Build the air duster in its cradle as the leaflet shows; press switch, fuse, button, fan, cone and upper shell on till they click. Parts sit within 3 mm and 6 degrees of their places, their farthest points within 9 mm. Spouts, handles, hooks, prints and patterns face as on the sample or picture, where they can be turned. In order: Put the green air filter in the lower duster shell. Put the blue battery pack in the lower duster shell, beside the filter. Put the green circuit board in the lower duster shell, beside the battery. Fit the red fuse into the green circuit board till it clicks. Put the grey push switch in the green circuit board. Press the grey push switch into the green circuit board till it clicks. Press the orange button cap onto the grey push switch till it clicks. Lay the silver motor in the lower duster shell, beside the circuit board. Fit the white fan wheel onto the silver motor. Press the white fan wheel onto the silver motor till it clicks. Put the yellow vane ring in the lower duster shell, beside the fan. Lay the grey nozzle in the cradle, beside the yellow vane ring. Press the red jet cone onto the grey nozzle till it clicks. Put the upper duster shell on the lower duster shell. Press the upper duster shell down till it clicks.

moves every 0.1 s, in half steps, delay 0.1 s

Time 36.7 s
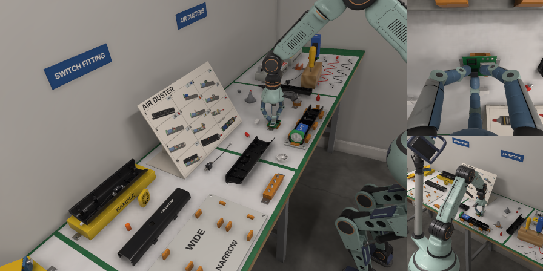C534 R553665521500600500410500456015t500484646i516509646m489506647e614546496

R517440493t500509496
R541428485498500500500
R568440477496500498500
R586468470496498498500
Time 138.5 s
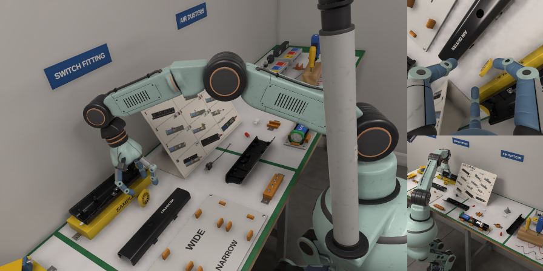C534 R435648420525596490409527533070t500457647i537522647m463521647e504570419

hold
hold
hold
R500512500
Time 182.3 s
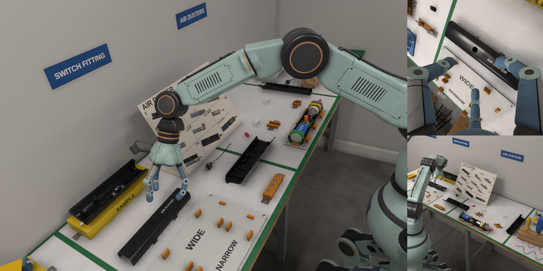C534 R450644400476589461548545575080t500452646i542524647m459524647e547563416

R475566482502500500500
R492544497
hold
hold
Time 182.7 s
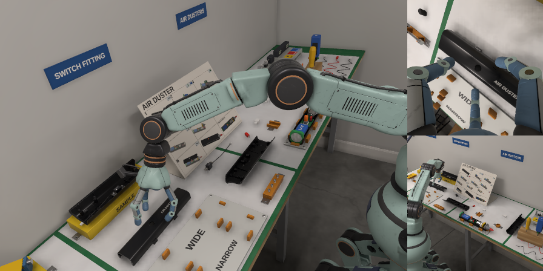C534 R442656395477591464549542576080t500452646i542524647m459524647e540576412

hold
hold
hold
R502500502
hold
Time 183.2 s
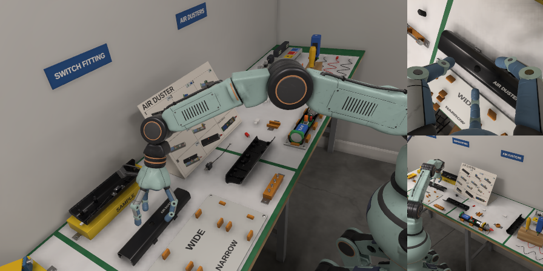C534 R442656395477590464549543576080t500452646i542524647m459524647e540576412

R502500502
hold
hold
R498504494
R499510490
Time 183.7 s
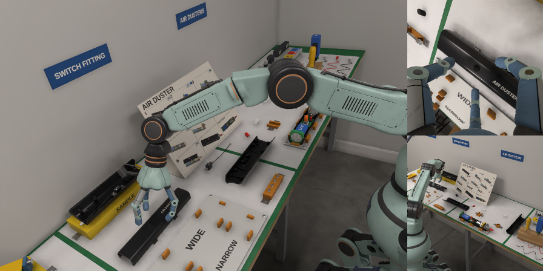C534 R443656395477590464549543576080t500452646i542524647m459524647e540576413

R498520494502500500500
R500528498
R500530500
R500528500
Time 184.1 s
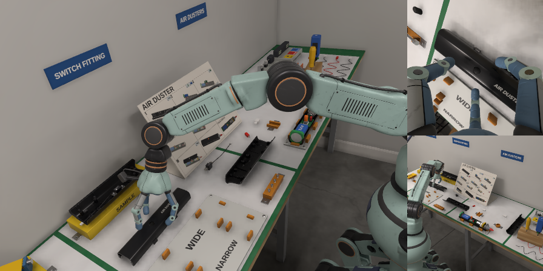C534 R442660394477591465549542576080t500452646i542524647m459524647e540577412

R500522500
R500514500
hold
R500502500
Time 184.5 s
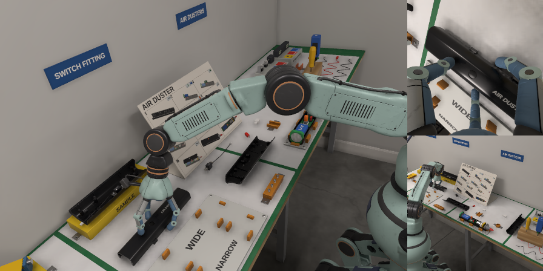C534 R442664394477591465549542576080t500452646i542524647m459524647e539580412

hold
hold
Ri485491500m515491500
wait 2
Ri487494498m511494498
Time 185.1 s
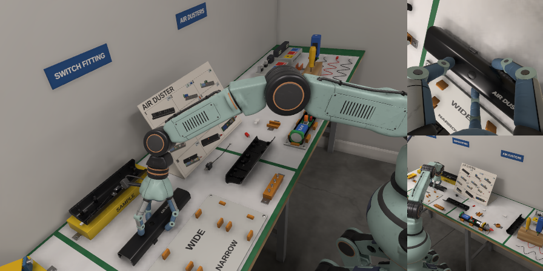C534 R442665394477591465549542576072t500452646i536521647m464521647e539580412

Ri483494497m515494497
Ri483495497m515495497
Ri485497497m516497497
hold
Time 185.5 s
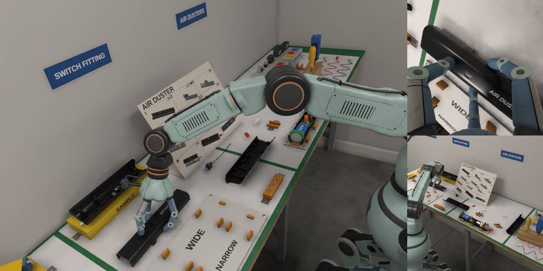C534 R442665394477591465549542576065t500452646i533515648m466515648e539580412

hold
R502468502
R506434506
R518410523
R533408544
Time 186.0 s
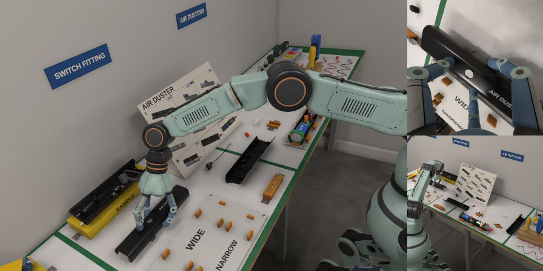C534 R443658395477591465549542576065t500452646i533515648m466515648e540576412

R551426568
R568456585
R575480596
R575494598
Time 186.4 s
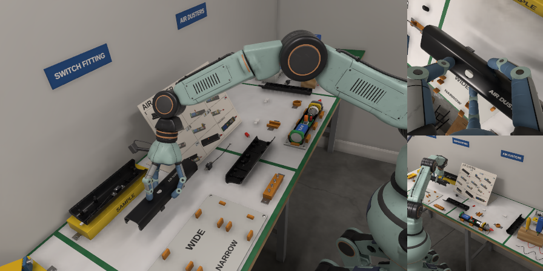C534 R451643405476591465549542576065t500452646i533515648m466515648e550560419

R575500598
R577500598
R577500598500500498500
R577500598
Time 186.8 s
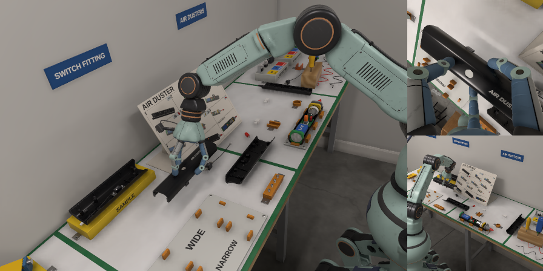C534 R470642429476590465549543576065t500452646i533515648m466515648e561550428

R577502596
R581500594
R586500590
R590500585
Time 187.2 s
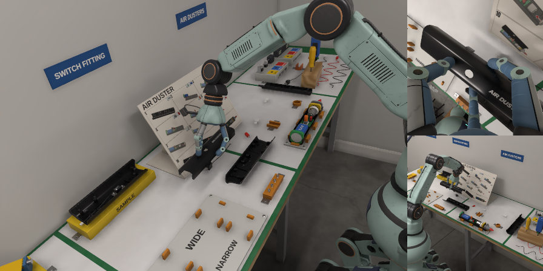C534 R487642450476590465549543576065t500452646i533515648m466515648e570545436

R593500579
R597500575
R601500571
R606500566
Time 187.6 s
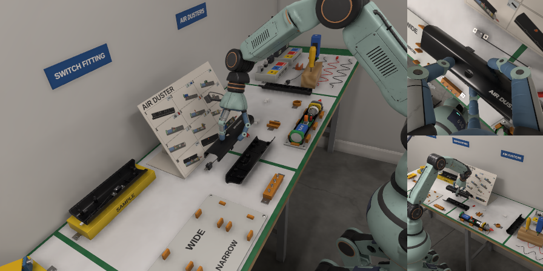C534 R508642467476590465549543576065t500452646i533515648m466515648e580541442

R608500558
R610500556
R612500554500502498500
R612500554
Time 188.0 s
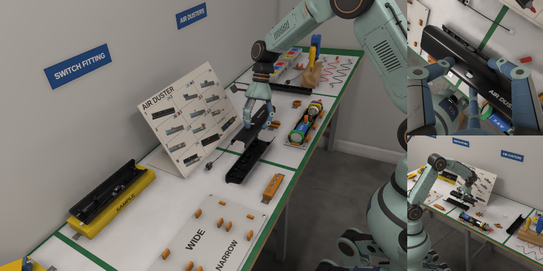C534 R531642480476591465549542576065t500452646i533515648m466515648e590537445

R612500554
R610500554
R610500554
R610502554
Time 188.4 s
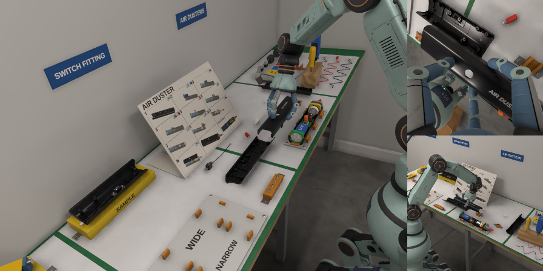C534 R553642490476590465550543576065t500452646i533515648m466515648e599535449

R610502554
R605508552
R574530535
R535550519
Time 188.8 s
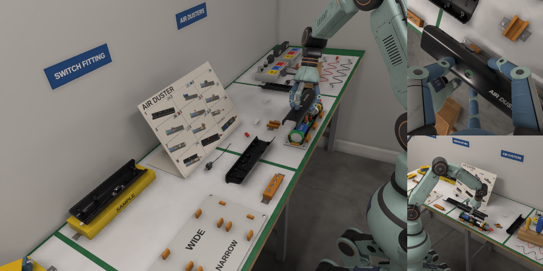C534 R580643503476591465550542576065t500452646i533515648m466515648e607537455

R510538507
R502514502
hold
hold
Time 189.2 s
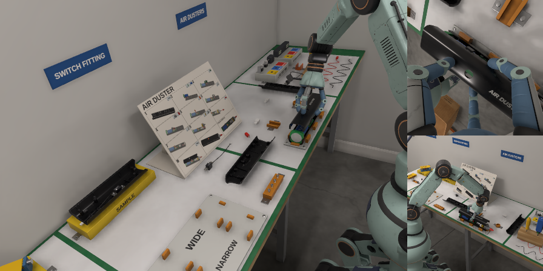C534 R584650506477591465550542576065t500452646i533515648m466515648e607540459

hold
R500504500504500500500
R502508498506502500500
R502510498
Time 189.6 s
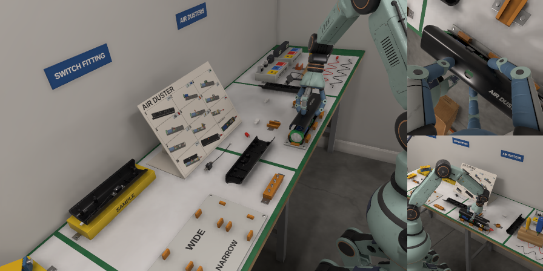C534 R584650506477591466550541576065t500452646i533515648m466515648e607540459

R500510500
R500512502
R500512500
R500510498
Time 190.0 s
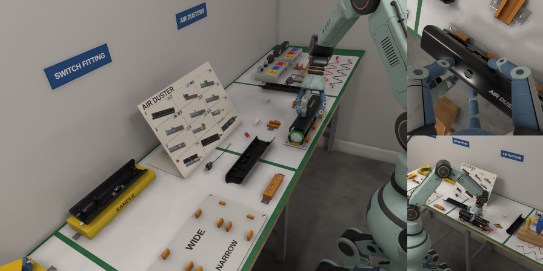C534 R585653506476592468551540576065t500452646i533515648m466515648e607540459

R500510500
R500512500
R500512500
R500512500
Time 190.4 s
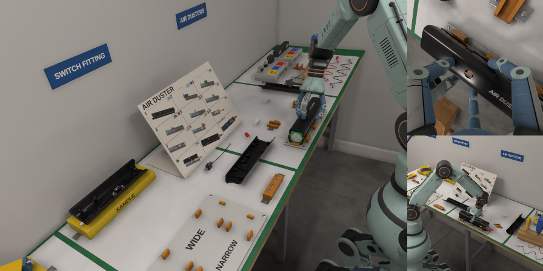C534 R585655505476592468551540576065t500452646i533515648m466515648e607541461

R500510500
R500510500
R500510500
R500510500
